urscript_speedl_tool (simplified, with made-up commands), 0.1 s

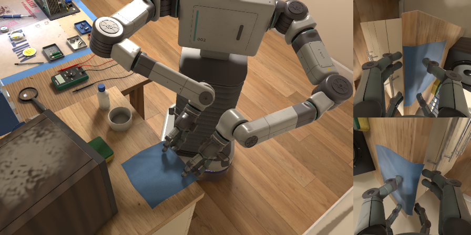R 29 915 594, -47 70 -53, 46 71 53, 41, tips 0 -30 145, 12 28 147, -12 28 147. L 102 916 492, -57 71 -43, -56 -71 -43, 42, tips 0 30 145, 12 -29 146, -12 -29 146. Camera 914, 5 78 63, 100 -6 0

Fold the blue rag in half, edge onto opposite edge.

right: speedl(in_tool([0.004, -0.048, -0.026, 0.00, 0.00, 0.00]), a=5)
right: rq_move(170)
right: set_thumb([0.000, 0.000, 0.000])
right: set_index([0.000, 0.000, 0.000])
right: set_middle([0.000, 0.000, 0.000])
left: speedl(in_tool([-0.001, 0.049, -0.026, 0.00, 0.00, 0.00]), a=5)
left: rq_move(170)
left: set_thumb([0.000, 0.000, 0.000])
left: set_index([0.000, 0.000, 0.000])
left: set_middle([0.000, 0.000, 0.000])
